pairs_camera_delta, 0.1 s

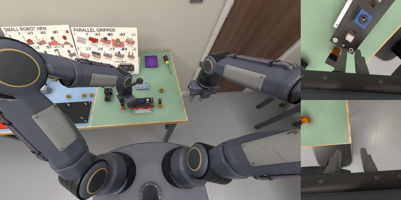R 222 -3 589, 0 53 85, 100 -6 4, 40. L -118 27 679, 0 53 85, 55 71 -44, 16. Base. Head -4 58. Camera 671, 0 -53 -85

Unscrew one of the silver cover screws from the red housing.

R: position x=+0 y=+0 z=+0 | L: position x=+0 y=+0 z=+0 rotation rx=+0.0 ry=+0.4 rz=+0.7
